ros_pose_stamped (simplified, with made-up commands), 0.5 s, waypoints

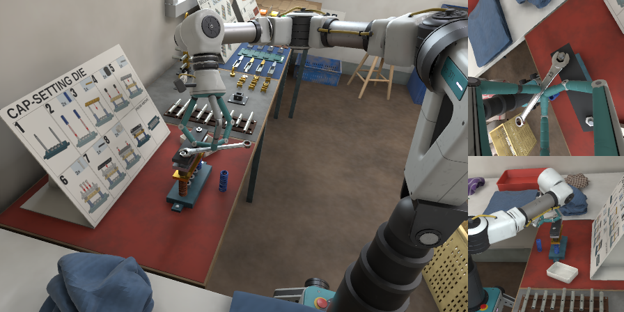R 476 -22 122, -26 41 -88, 48 -74 -48, 4, tips 0 -18 168, 3 0 166, -5 -1 166. Base. Camera 313 575 597, 15 -79 -60, -96 -25 9
pose: {position: {x: 0.4759, y: -0.0219, z: 0.1221}, orientation: {x: -0.929, y: -0.274, z: 0.068, w: 0.239}}
gripper: {position: 0.0043}
thumb: {thumb_x: 0.0000, thumb_y: -0.0178, thumb_z: 0.1679}
index: {index_x: 0.0032, index_y: -0.0004, index_z: 0.1655}
middle: {middle_x: -0.0046, middle_y: -0.0009, middle_z: 0.1658}
base: {forward: 0.0000, left: 0.0000, turn_left: 0.000}

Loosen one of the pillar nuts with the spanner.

pose: {position: {x: 0.4735, y: -0.0215, z: 0.1190}, orientation: {x: -0.934, y: -0.257, z: 0.069, w: 0.240}}
gripper: {position: 0.0079}
thumb: {thumb_x: 0.0000, thumb_y: 0.0004, thumb_z: 0.1570}
index: {index_x: -0.0128, index_y: -0.0077, index_z: 0.1540}
middle: {middle_x: 0.0138, middle_y: -0.0082, middle_z: 0.1543}
base: {forward: 0.0001, left: 0.0001, turn_left: 0.000}
